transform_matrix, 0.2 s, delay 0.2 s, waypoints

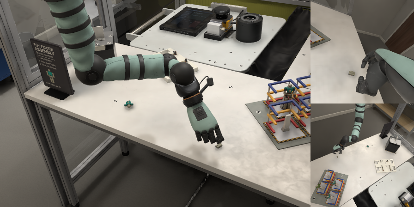R 153 -373 44, 17 -7 -98, -59 -81 -4, 13, tips 16 27 108, 23 66 110, 5 44 74, -11 40 66, -27 38 59. Base. Camera -649 -757 847, 65 48 -59, 55 -83 -8
matrix: 0.791 -0.589 0.165 0.153 -0.586 -0.807 -0.069 -0.373 0.174 -0.042 -0.984 0.044; gripper: 0.013; thumb: 0.016 0.027 0.108; index: 0.023 0.066 0.110; middle: 0.005 0.044 0.074; ring: -0.011 0.040 0.066; little: -0.027 0.038 0.059
base: 0.000 0.000 0.000

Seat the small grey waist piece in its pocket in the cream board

matrix: 0.791 -0.589 0.165 0.164 -0.586 -0.807 -0.069 -0.388 0.174 -0.042 -0.984 0.023; gripper: 0.012; index: 0.022 0.065 0.109; ring: -0.011 0.041 0.065
